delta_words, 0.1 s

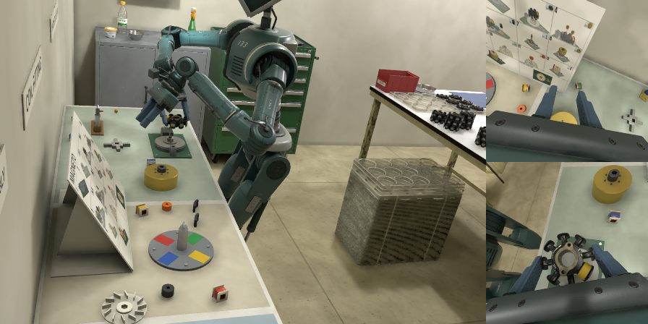R -162 672 1734, 36 80 -48, -80 0 -59, 86. L -230 556 1389, -56 78 -28, -45 -1 89, 36. Base. Camera 1649, 6 42 90, 99 -14 0

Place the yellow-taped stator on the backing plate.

R up 1 close 9 L right 1 B507481517
